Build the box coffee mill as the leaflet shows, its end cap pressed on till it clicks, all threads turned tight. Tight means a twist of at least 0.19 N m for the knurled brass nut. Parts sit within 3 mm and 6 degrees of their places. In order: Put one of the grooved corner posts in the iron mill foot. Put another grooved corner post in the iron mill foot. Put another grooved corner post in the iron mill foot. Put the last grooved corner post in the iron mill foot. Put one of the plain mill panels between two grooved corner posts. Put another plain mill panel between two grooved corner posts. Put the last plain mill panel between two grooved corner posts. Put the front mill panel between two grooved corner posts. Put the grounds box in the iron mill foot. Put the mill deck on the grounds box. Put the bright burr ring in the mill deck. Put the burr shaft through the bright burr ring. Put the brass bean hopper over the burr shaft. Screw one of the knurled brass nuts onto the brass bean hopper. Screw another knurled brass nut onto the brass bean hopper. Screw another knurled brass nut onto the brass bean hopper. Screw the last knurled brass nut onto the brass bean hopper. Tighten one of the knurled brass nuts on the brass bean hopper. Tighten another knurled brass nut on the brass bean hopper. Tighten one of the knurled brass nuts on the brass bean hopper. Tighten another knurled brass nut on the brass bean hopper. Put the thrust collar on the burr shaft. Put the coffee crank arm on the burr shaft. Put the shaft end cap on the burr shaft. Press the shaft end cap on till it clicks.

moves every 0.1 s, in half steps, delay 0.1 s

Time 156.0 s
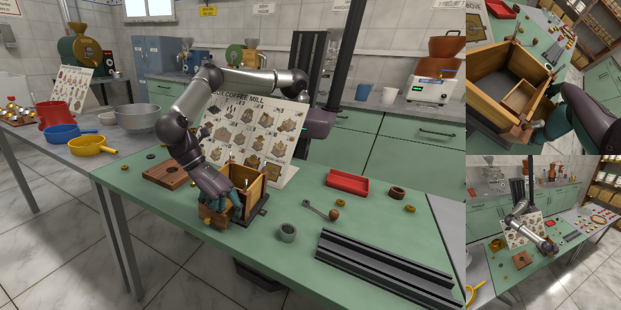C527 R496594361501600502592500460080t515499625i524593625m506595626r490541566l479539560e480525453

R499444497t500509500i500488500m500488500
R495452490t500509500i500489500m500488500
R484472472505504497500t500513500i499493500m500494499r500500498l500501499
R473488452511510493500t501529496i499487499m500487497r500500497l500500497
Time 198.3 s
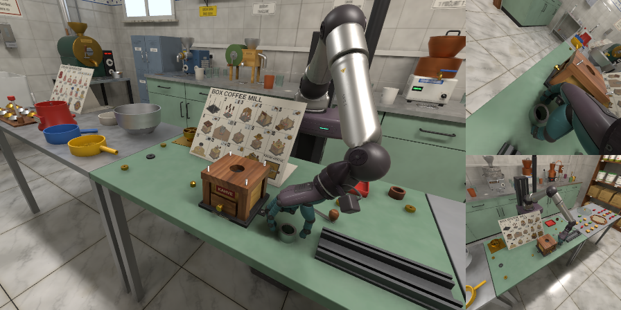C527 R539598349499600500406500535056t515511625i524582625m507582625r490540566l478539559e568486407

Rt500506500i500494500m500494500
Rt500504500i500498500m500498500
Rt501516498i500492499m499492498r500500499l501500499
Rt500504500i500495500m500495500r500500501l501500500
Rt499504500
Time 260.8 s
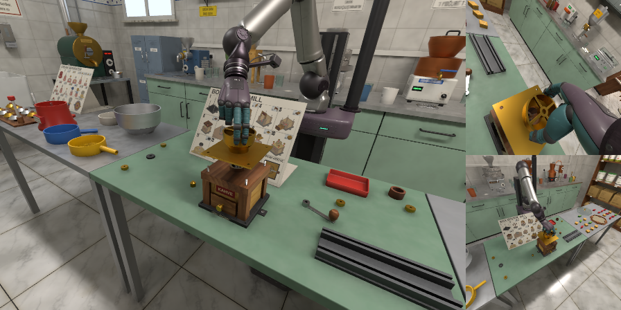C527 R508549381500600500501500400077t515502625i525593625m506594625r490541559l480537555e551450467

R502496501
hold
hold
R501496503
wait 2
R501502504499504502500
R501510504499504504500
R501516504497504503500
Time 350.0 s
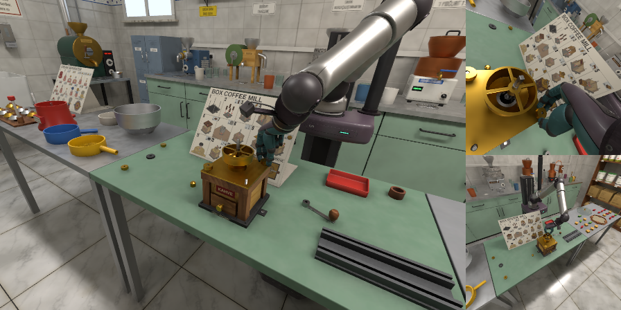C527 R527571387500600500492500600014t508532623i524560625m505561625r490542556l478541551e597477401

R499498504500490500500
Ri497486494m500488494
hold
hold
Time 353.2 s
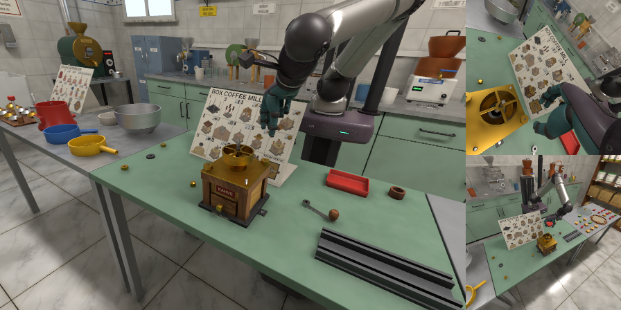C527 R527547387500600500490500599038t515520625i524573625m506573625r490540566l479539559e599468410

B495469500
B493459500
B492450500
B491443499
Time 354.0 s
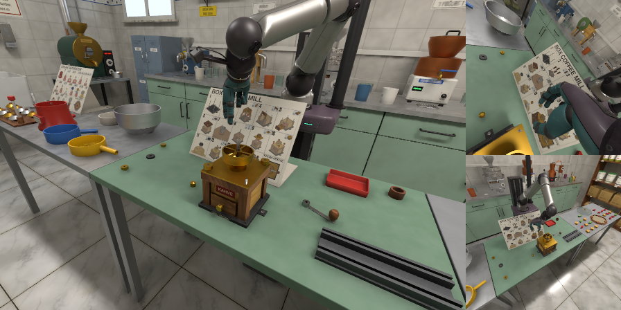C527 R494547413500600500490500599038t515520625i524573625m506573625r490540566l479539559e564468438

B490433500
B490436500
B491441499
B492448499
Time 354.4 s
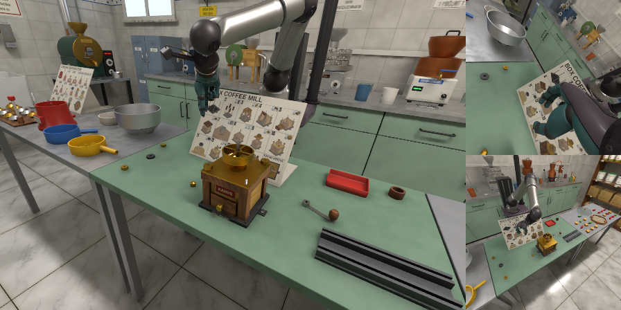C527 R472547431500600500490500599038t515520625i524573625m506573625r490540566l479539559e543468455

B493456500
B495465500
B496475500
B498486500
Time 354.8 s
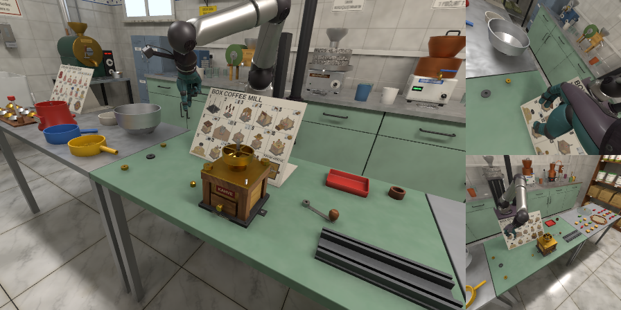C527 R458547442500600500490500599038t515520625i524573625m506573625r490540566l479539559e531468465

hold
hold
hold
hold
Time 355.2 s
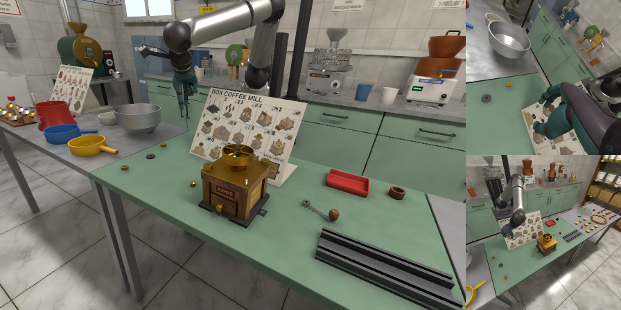C527 R457547443500600500490500599038t515520625i524573625m506573625r490540566l479539559e530468465

hold
R499498504
hold
hold
R487512515500492500500t500501500i500499501
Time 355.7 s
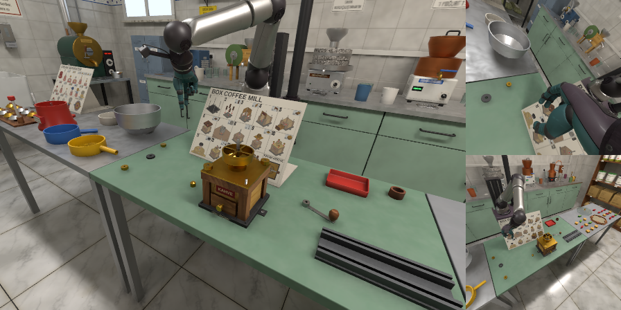C527 R457547443500600500490500599038t515520625i524573625m506573625r490540566l479539559e530468466

R472526529500484500500
R453546548500474500500i500499500
R439560560500466500500
R429572570500458500500
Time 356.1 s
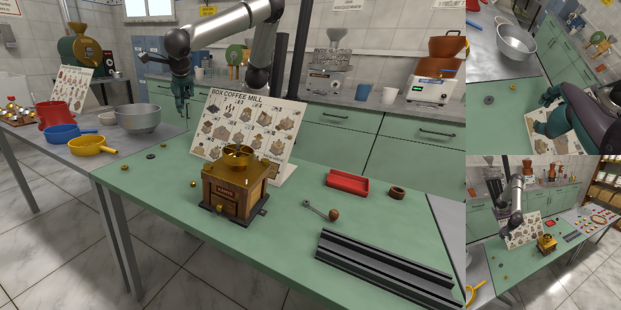C527 R450554449500600500477500597036t515521625i524572625m506573625r490540566l479539559e528467466

R426580575500454500500
R424584574497454501500
R426586575497454501500
R426588573499454502500
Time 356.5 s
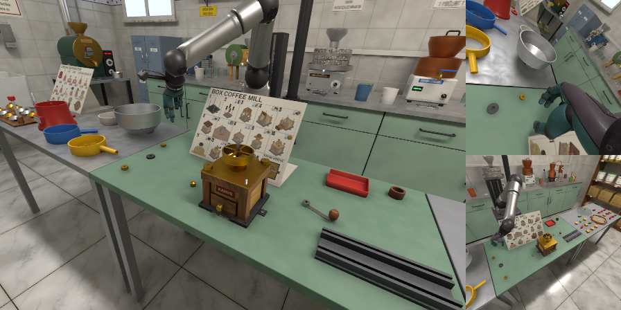C527 R437568462500600500451500587036t515521625i524572625m506573625r490540566l479539559e522468466

R429592570500454500500
R439596560499456502500
R451594549499460502500
R471584533499470502500
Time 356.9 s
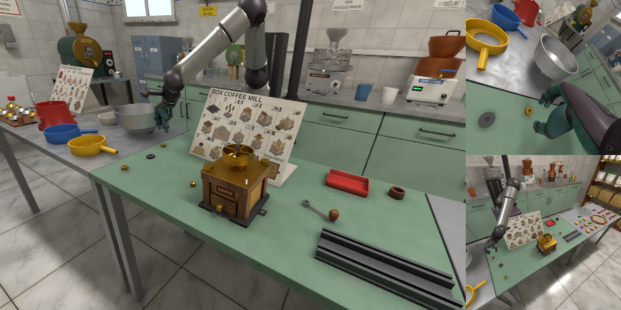C527 R426585472500600500430500572036t515521625i524572625m506573625r490540566l479539559e512473463

R486566519499480502500
R496540507
R499518504
hold
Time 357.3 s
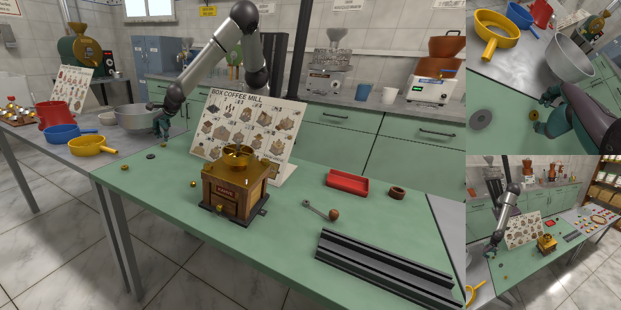C527 R424593474500600500424500565036t515521625i524572625m506573625r490540566l479539559e509478460

R499500502500500500500
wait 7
R502500501
hold
hold
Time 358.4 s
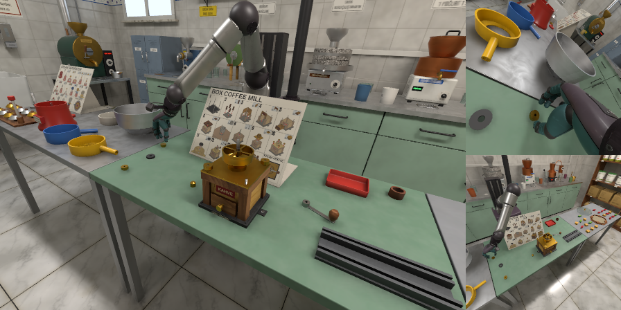C527 R424594474500600500424500565036t515521625i524572625m506573625r490540566l479539559e508478460

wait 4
R499514502
R499528502
R501536503
R501532503
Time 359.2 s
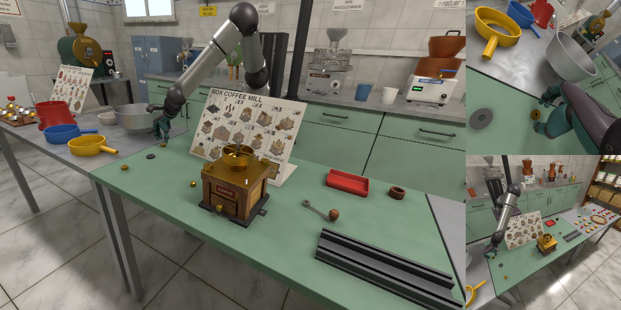C527 R424597474500600500424500565036t515521625i524572625m506573625r490540566l479539559e507481458

R501524503
R499518502
R500510500
hold
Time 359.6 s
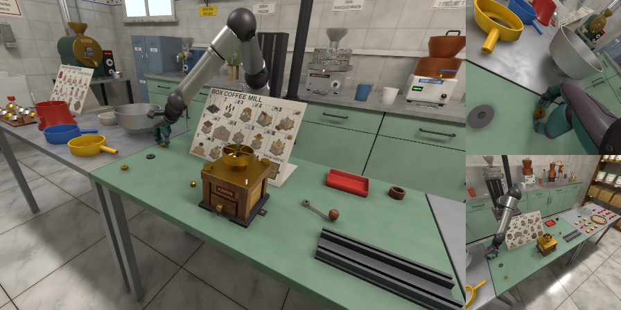C527 R424601474500600500424500565036t515521625i524572625m506573625r490540566l479539559e506484456

hold
hold
Rt500506499i500496500m500496500
hold
Rt500505500i500496501
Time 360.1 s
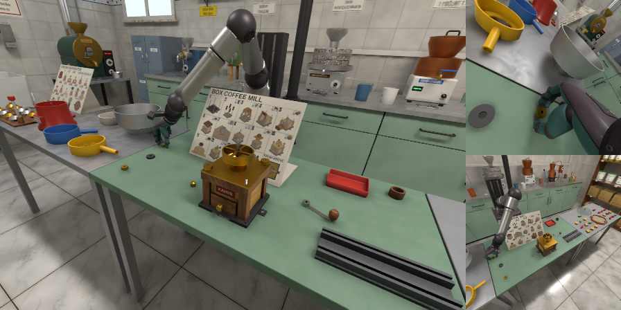C527 R424601474500600500424500565032t515524624i524570625m506571625r490540566l479539559e506484456

Rt500503500i500496500m501496500
Rt500503501i500495500
Rt500504500i500493499m500496500
Rt500504500i500495500m500496501
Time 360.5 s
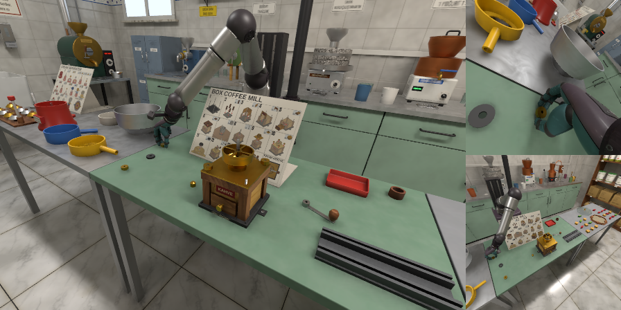C527 R424601474500600500424500565023t515528625i524565625m507566625r490540566l479539559e506484456

Ri500499500m500496501
Rt501500500m500496500
Rt501503499i499497499m500499499
Rt501508498i499495499m500498498r500500498l500500499
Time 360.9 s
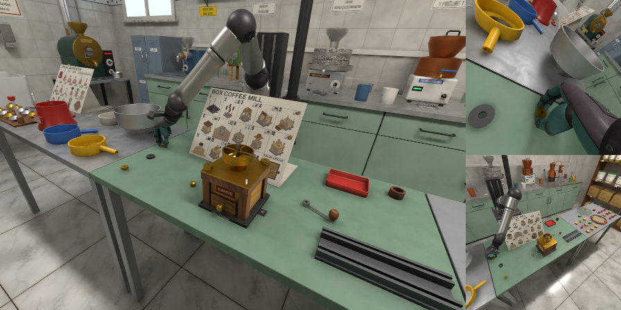C527 R424601474500600500424500565020t515528625i524563626m506563626r490540566l479539559e506484456

Rt500509498r500500497l500500497
hold
Rm500497499r500500497
Rr500500497l501501498
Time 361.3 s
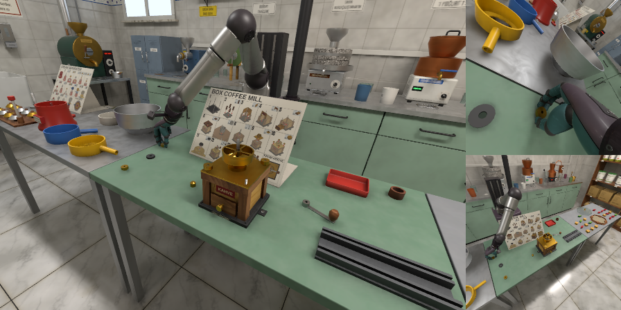C527 R424601474500600500424500565018t514530624i524563626m507564625r490540563l479539557e506484456

Rl501501498
Rr500500497l500501498
Rt501508498i499495499l500500498
Rr500501498l501499499
hold
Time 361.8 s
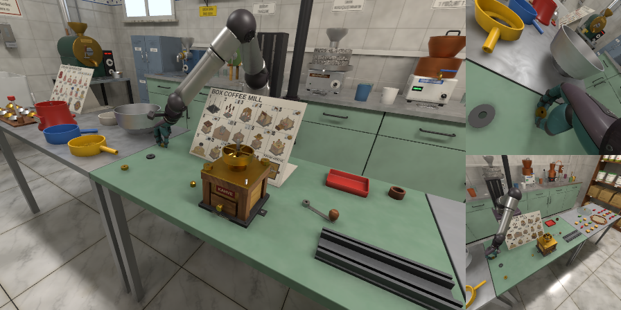C527 R424601474500600500424500565018t514530624i524562626m507564625r490540559l479540553e506484456

hold
hold
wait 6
R499484502
R501466503
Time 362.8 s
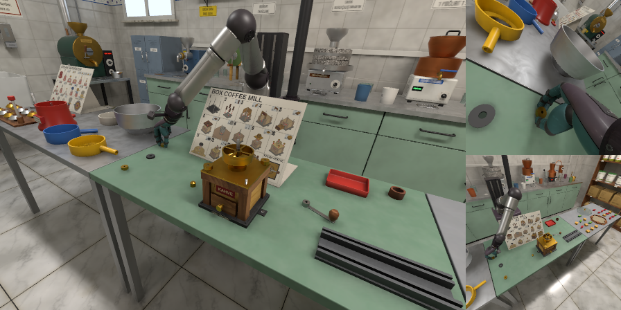C527 R424601474500600500424500565018t514530624i524562626m507564625r491541559l480539553e507484456

R505452497500494500500
R513448492500490500500
R531444474500480500500
R550438455500474500500
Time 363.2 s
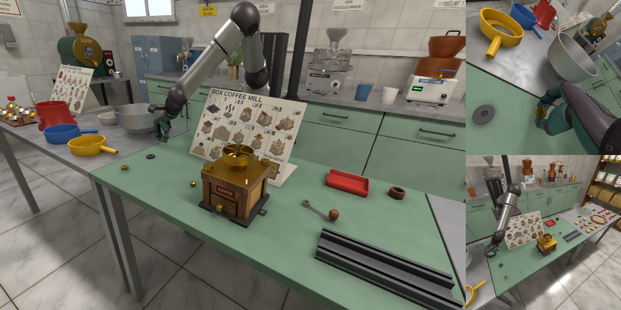C527 R426592473500600500421500561018t514530624i524562626m507564625r491541559l480539553e511477460

R571434435500464500500e578438540
R586434422500460500500e586438546
R595438413500458500500e587442551
R598440410500456500500e584450552
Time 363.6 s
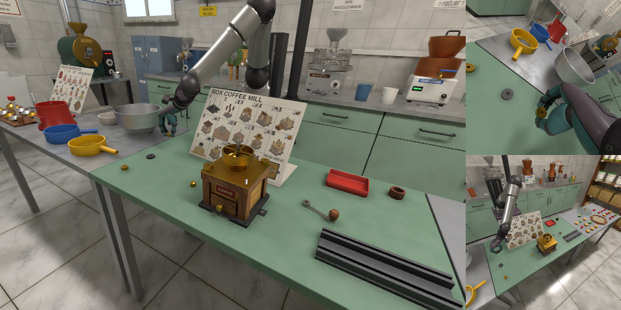C527 R440581460500600500409500541018t514530624i524562626m507564625r491541559l480539553e526466467

R600444410498456499500e577456554
R600446410499456497500
R600450410501456498500
R601452408500456500500
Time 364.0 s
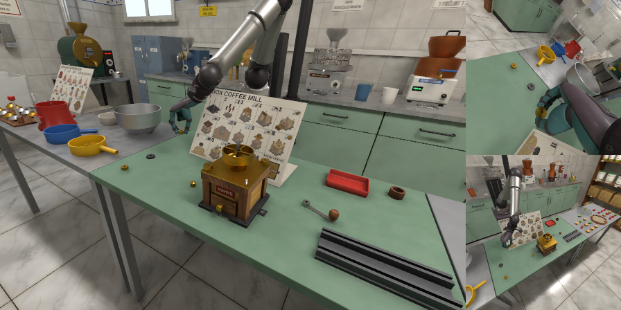C527 R458571443500600500401500516018t514530624i524562626m507564625r491541559l480539553e539459477

R601452406500456500500
R603454407498456499500
R601456406498456499500
R601458406498456499500
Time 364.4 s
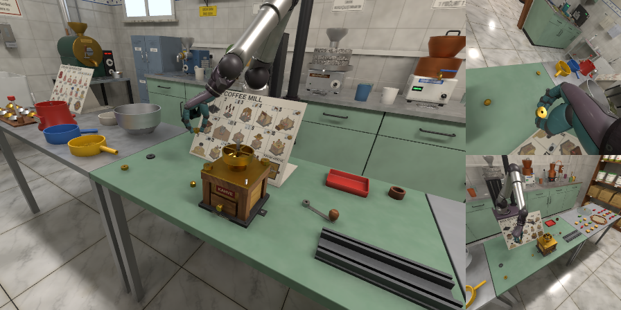C527 R475564426500600500401500489018t514530624i524562626m507564625r491541559l480539553e546455485

R601462406500456500500
R603464407501456498500
R601478408499456497500
R594492417498460499500
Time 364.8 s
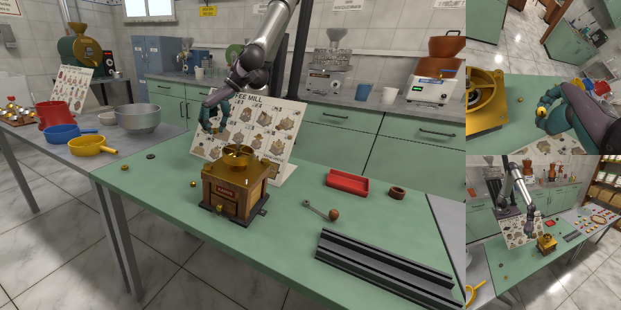C527 R493558409500600500407500463018t514530624i524562626m507564625r491541559l480539553e548454488

R567518442498470499500
R538536468500482500500
R512534489
R503518499498496499500
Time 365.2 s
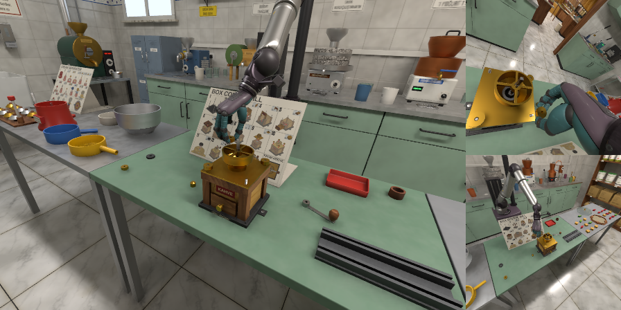C527 R502562401500600500413500450018t514530624i524562626m507564625r491541559l480539553e550457483

hold
hold
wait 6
R497498503
hold
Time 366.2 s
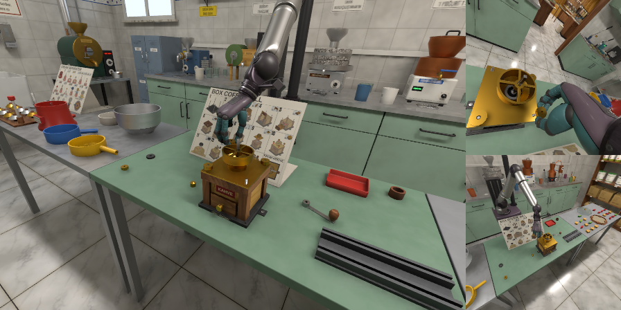C527 R502563401500600499414500450018t514530624i524562626m507564625r491541559l480539553e550457483

hold
hold
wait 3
R499512504
R499526504498500499500
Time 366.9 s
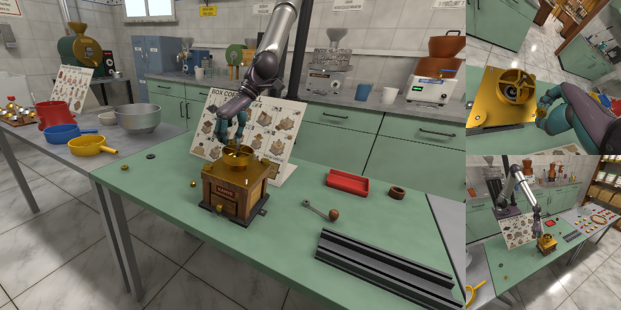C527 R502563401500600499414500450018t514530624i524562626m507564625r491541559l480539553e550457483

R499530504
R499524502
R499512502
hold
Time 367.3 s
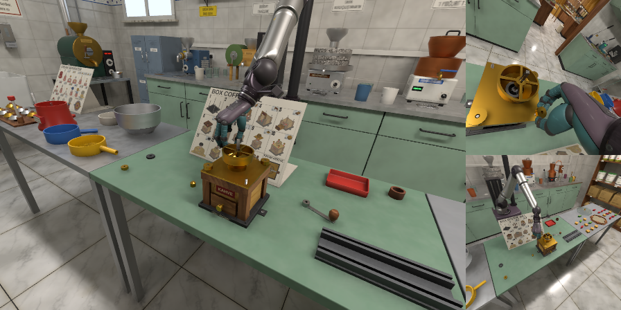C527 R502568401500600499414500450018t514530624i524562626m507564625r491541559l480539553e551459480

hold
hold
R499504502
R501510503498504499500
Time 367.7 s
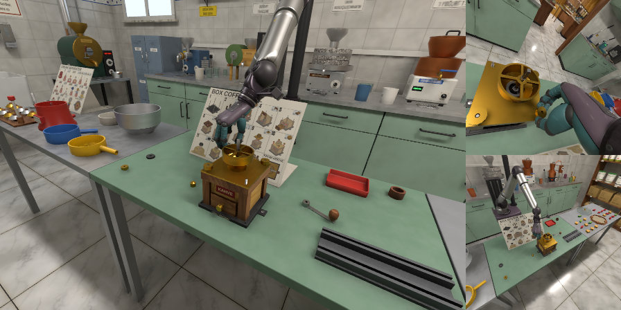C527 R502568401500600498414500450018t514530624i524562626m507564625r491541559l480539553e551459480

R501510504498522499500
R501504504498544499500
R501500504500560500500e527528475
R501500504500562500500
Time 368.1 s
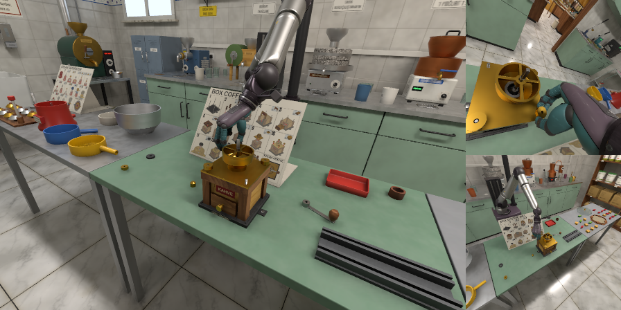C527 R502570401501600497407499464018t514530624i524563626m507564625r491541559l480539553e555463477

R501500504500544500500
hold
hold
hold
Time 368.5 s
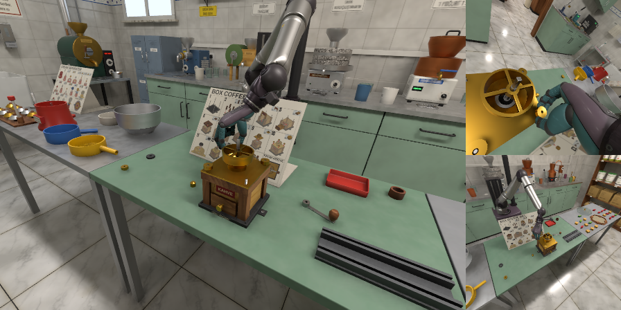C527 R502570401500600497401499487018t514530624i524563626m507564625r491541559l480539553e557465475

R489504501504500499500t501506499i499496499m500497499
R478506497506500500500t500502500i500499500m500499500
R464504487t500499500i500501500m500501500
R455500475t500499499i500505500m500505500
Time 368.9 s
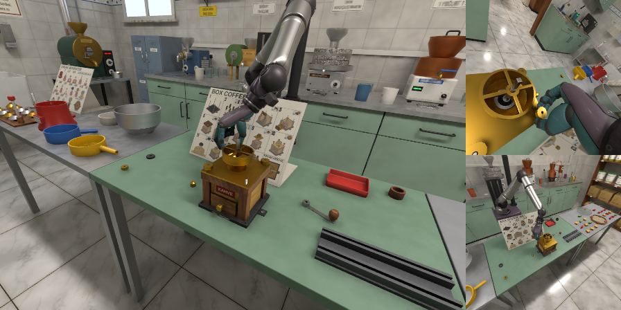C527 R501570401500600499401500488021t514526625i524561626m507563625r491541559l480539553e556466473

R452498478t501501499i500507500m500507500
R454498492500500500500t503505498i500509499m500507500r500500502l500499502
R461498511t502510498r500500504
R469498524t498513498i500504500l499500504
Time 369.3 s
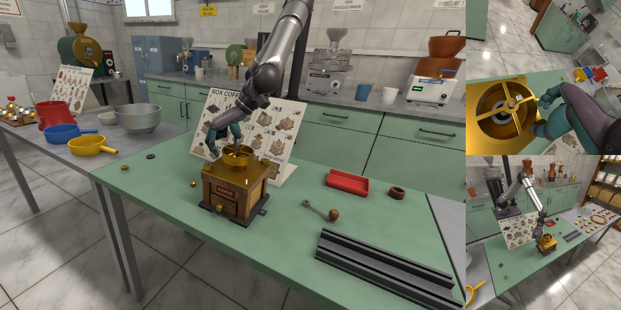C527 R495570397500600500401500488041t520514625i524569625m507570625r491541560l479539554e552468470

R483498534t494512498i500501500r499500504
R496498539l500500503
R512500533t490502499
R524500522t493497500r500500502l501500502
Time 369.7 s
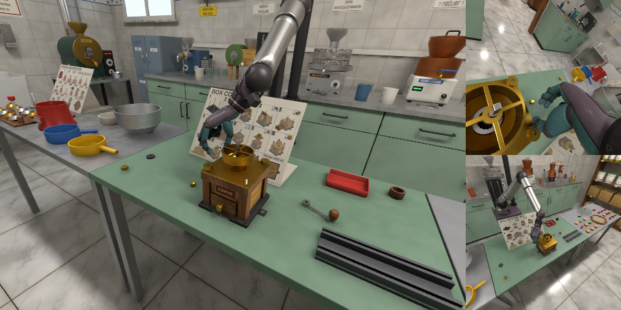C527 R492570402500600500401500489027t517530622i524572625m507572625r490541564l478539558e552466472

R530498510t495495501
R531498502t497492502
R527498488t500492502
R519500479t502494501
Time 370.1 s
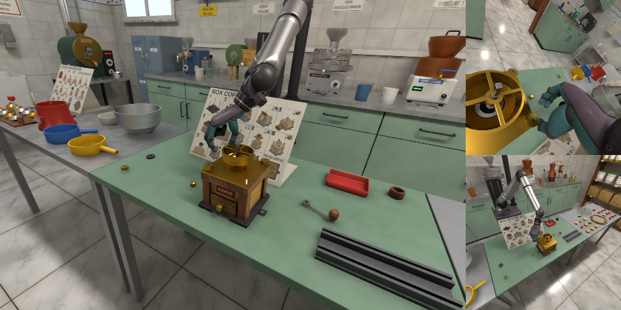C527 R497570404500600500401500488031t509525623i524572625m507572625r490541566l479539560e555465474

R509500473t504495501
R498498472t507497501
R485498476t509500501
R474498483t509503500
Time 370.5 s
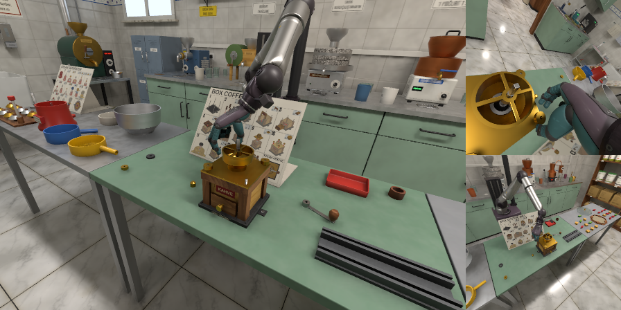C527 R499570399500600500401500488041t510516624i524572625m507572625r490541566l479539560e554467471

R466498493t507506500
R465498504t504509499
R468498515t501511499
R473498525t498512499
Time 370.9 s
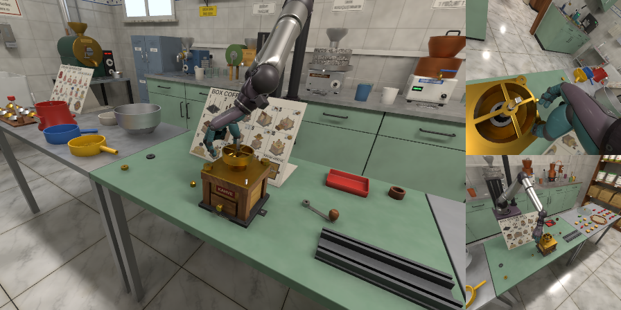C527 R495570397500600500401500488041t521516625i524572625m507572625r490541566l479539560e552468470

R486498531t495509499
R497498537
R512498533t491501500
R523500526t491496501
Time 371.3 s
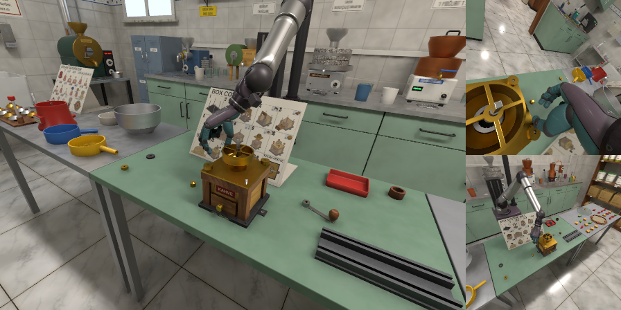C527 R492570402500600500401500488025t520531623i524572625m507572625r490541566l479539560e552466472

R529500514t492492501
R531500502t495489502
R529500488t499488502
R521500479t501490501
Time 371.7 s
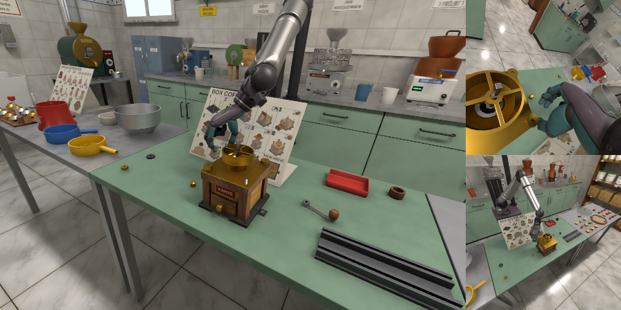C527 R497570404500600500401500488030t509526624i524572625m507572625r490541566l479539560e555465474

R509498473t504493501
R496498473t506497500
R484498478t506500500
R475498486t505503500
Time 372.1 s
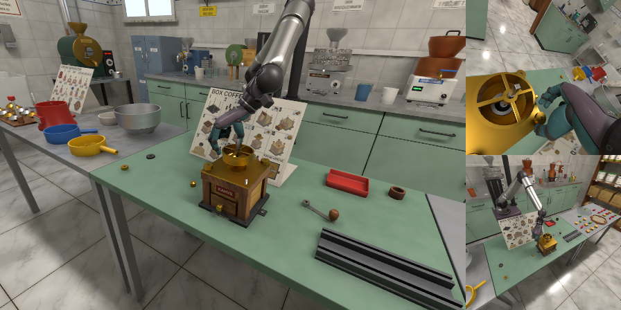C527 R499570399500600500401500488042t512515625i524572625m507572625r490541566l479539560e555467471

R470498495t503506500
R467498504t502509500
R468498515t500511499
R473498525t497513499
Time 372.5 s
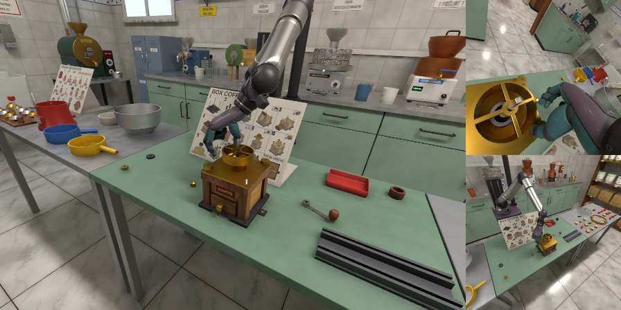C527 R495570397500600500401500488043t520514625i524572625m507572625r490541566l479539560e552468470

R485498535t493512499
R496498539t491508499
R514500534t490502499
R524500524t494497500
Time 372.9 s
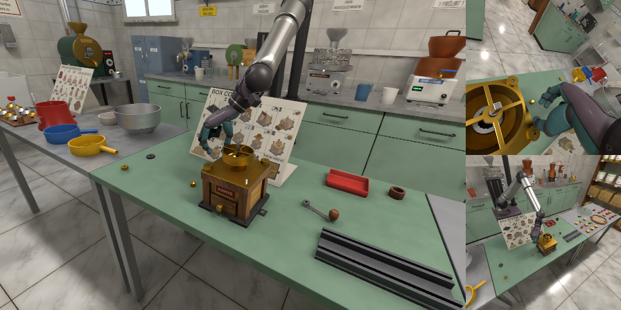C527 R492570402500600500401500488027t516530624i524572625m507572625r490541566l479539560e552466472

R530500512t496495500
R531500502t498493501
R526498490t500493501
R523498480t502492501
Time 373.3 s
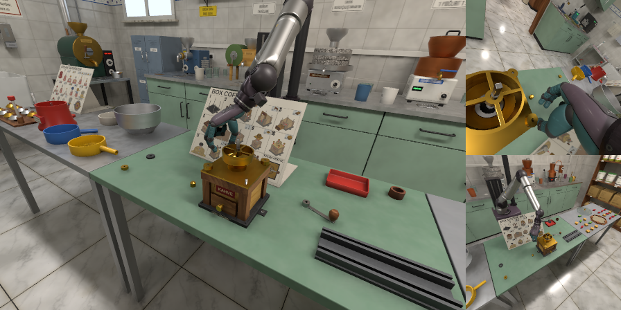C527 R497570404500600500401500488029t509527623i524572625m507572625r490541566l479539560e555465474

Rt505493501
R507498490t507496501
Rt507499501
Rt505501501
